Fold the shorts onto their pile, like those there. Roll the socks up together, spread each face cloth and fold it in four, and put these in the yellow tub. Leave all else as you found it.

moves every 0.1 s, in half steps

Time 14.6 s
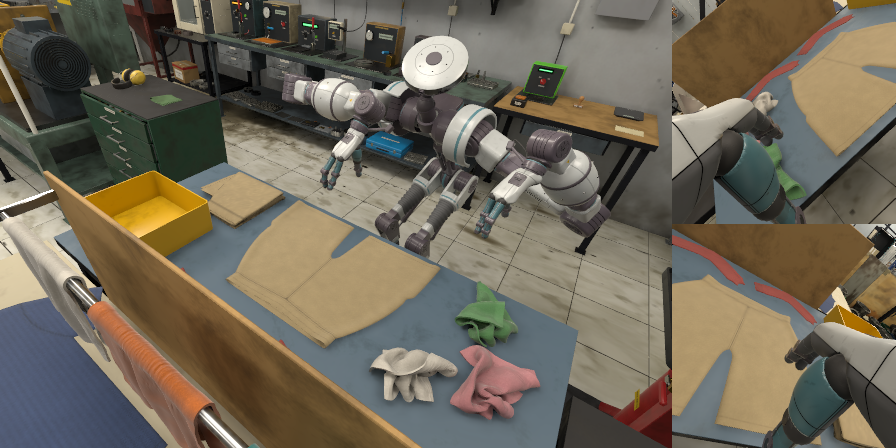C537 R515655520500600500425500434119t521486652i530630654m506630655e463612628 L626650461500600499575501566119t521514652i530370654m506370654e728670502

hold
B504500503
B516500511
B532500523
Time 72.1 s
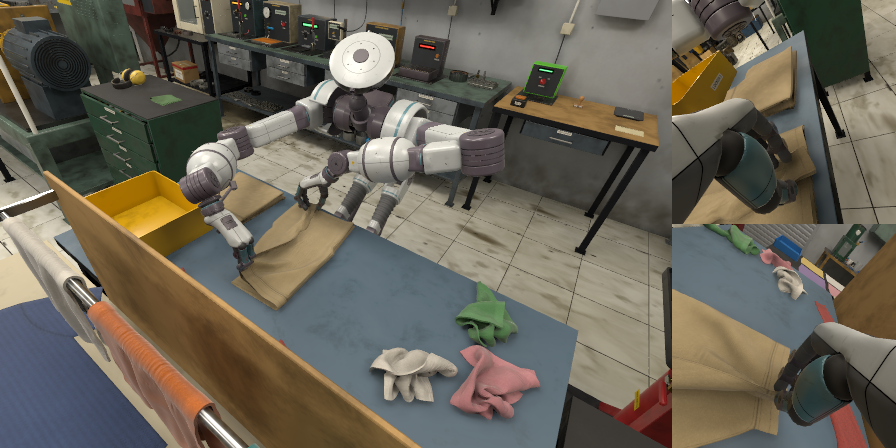C537 R440685441501600498575498434000t523553651i530570654m506566652e409648566 L486694534500600500596500472026t522464653i530419654m506417654e606602474

L497520503m500500501
L496516501
L499514501m500501500
L499510501
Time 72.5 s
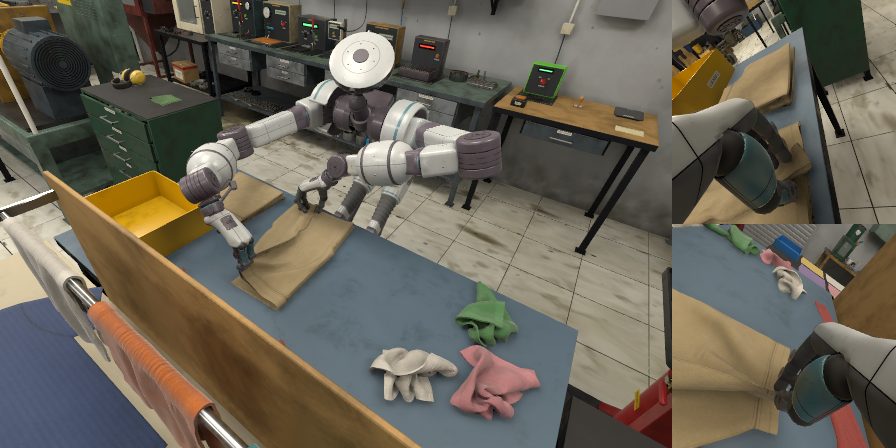C537 R440685441501600498575498433000t523553651i530570654m506566652e409648566 L485697535500600500596500472027t522466653i530419654m506417655e604603474

hold
Li500498500
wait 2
Li500497501
Lt500498500i500500501m500502500
Lt500496499
L499502501t501489498i500505499m500504499
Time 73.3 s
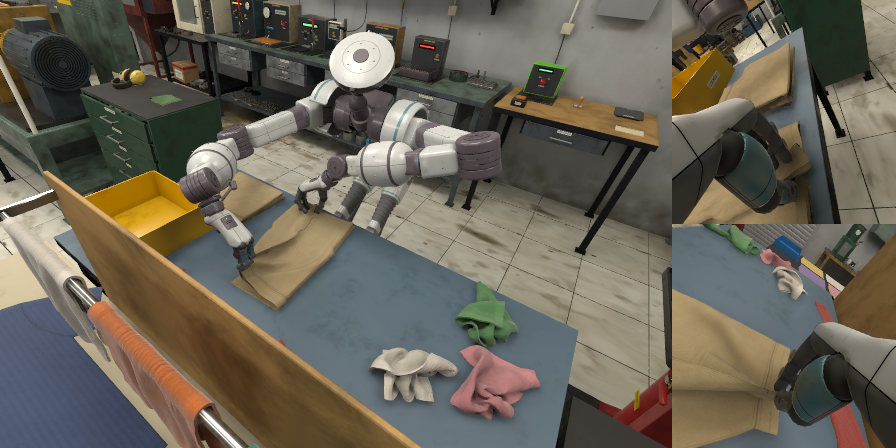C537 R440685441501600498575498434000t523553651i530570654m506566652e409648566 L485698535500600500596500472025t522465653i530420655m506419655e604604473

L496502501t502481495i500510497m500507498
Lt502476492i500515495m501509497
L496502501t502481493m501508497
L496502501t501487495i499510497m500506498
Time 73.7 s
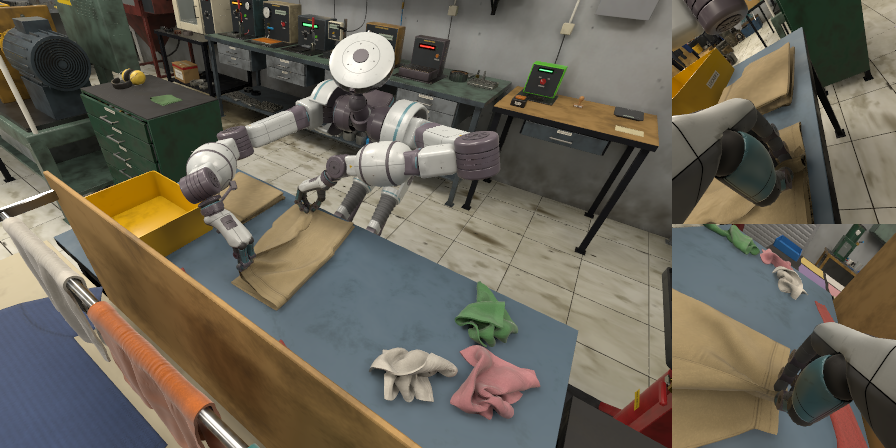C537 R440685441501600498575498434000t523553651i530570654m506566652e409648566 L485698535500600500596500472000t523447648i530429652m506428652e603604473

Li499510497
L496502501t501486495i499512496m500503500
L494500500m500503500
L494502500t502485494i500513495m500504499
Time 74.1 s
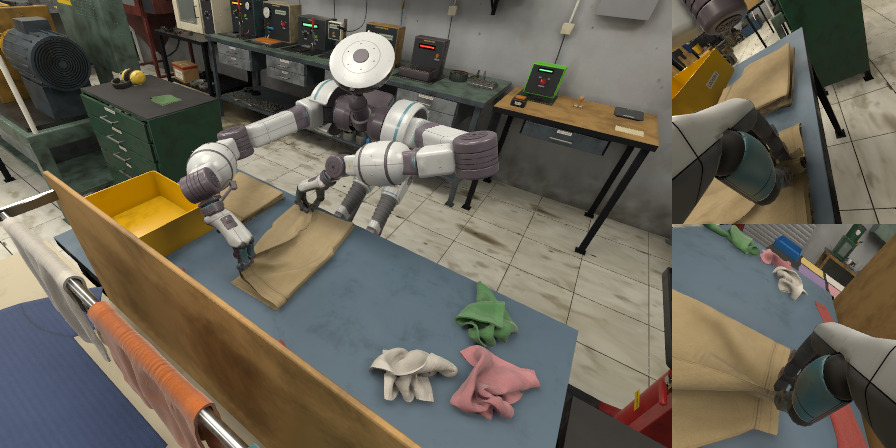C537 R440685441501600498575498434000t523553651i530570654m506566652e409648566 L484698535500600500596500472000t522446649i529428653m506431651e601603473

Lt502485494i500514495m500504499
L496502501t502484494
Li500515495
L496502501m500504499
